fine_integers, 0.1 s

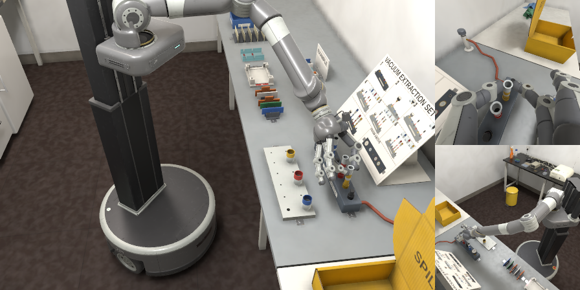R 868 22 131, 72 -41 -55, -48 -88 2, 16, tips 0 -20 174, 30 95 177, 0 19 178, -30 94 176. Base. Camera 1005 -917 1006, -42 62 -67, 84 54 -3
86799,2218,13138,24888,-6250,13231,1550,0,-1999,17440,3034,9531,17665,0,1882,17843,-3034,9411,17593,0,0,0

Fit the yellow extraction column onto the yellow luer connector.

86755,2202,13317,24898,-6265,13225,2647,0,-2701,17486,3034,10731,17015,0,2529,17787,-3034,10811,16893,4,0,-3
